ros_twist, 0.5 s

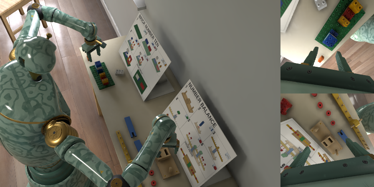R 455 -418 165, 1 0 -100, -81 58 0, 110. L 466 311 96, 1 1 -100, -96 -28 -1, 55. Base. Camera 94 -888 1374, 29 52 -80, 86 -51 -2

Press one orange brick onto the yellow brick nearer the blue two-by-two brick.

right_twist: {linear: {x: 0.000, y: 0.000, z: 0.000}, angular: {x: 0.00, y: 0.00, z: 0.00}}
right_gripper: {position: 0.110}
left_twist: {linear: {x: -0.019, y: 0.131, z: -0.055}, angular: {x: 0.00, y: -0.01, z: 1.43}}
left_gripper: {position: 0.055}
cmd_vel: {linear: {x: 0.000, y: 0.000}, angular: {z: 0.000}}
